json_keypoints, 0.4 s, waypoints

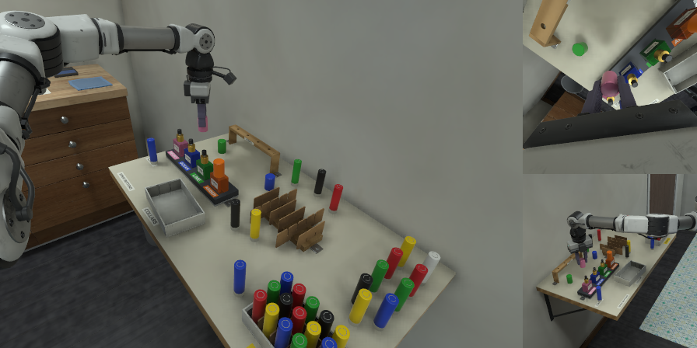R 741 363 146, 0 0 -100, -57 -82 0, 28. Base. Camera 323 -357 521, 57 60 -56, 76 -65 7
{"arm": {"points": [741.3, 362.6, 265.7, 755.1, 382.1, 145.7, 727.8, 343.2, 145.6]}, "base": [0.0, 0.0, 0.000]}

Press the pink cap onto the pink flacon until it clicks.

{"arm": {"points": [696.4, 414.0, 265.1, 701.5, 422.3, 145.1, 689.6, 405.6, 145.2]}}
